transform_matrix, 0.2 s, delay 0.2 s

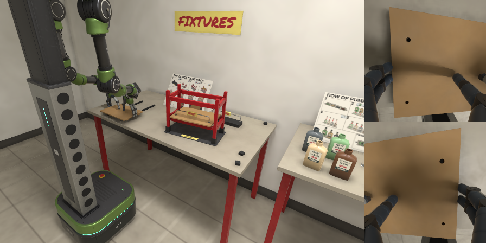R 412 16 789, 5 14 -99, 1 -99 -14, 105, tips 0 -59 146, 12 63 146, -12 64 146. L 412 196 789, 6 -15 -99, 0 -99 15, 106, tips 0 59 145, 12 -64 145, -12 -64 145. Base. Camera -608 -1243 1477, 73 53 -44, 59 -81 1
right matrix: 0.999 0.006 0.051 0.412 -0.001 -0.990 0.142 0.016 0.051 -0.142 -0.989 0.789; gripper: 0.105; thumb: 0.000 -0.059 0.146; index: 0.012 0.063 0.146; middle: -0.012 0.064 0.146
left matrix: 0.998 -0.004 0.056 0.412 0.004 -0.989 -0.147 0.196 0.056 0.147 -0.988 0.789; gripper: 0.106; thumb: 0.000 0.059 0.145; index: 0.012 -0.064 0.145; middle: -0.012 -0.064 0.145
base: 0.000 0.000 0.000

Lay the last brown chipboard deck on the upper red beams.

right matrix: 0.999 0.006 0.051 0.417 -0.001 -0.989 0.148 0.015 0.051 -0.148 -0.988 0.852; gripper: 0.091; index: 0.012 0.052 0.147; middle: -0.012 0.052 0.148
left matrix: 0.998 -0.005 0.056 0.417 0.003 -0.988 -0.153 0.191 0.056 0.153 -0.987 0.852; gripper: 0.090; index: 0.012 -0.051 0.147; middle: -0.012 -0.051 0.147
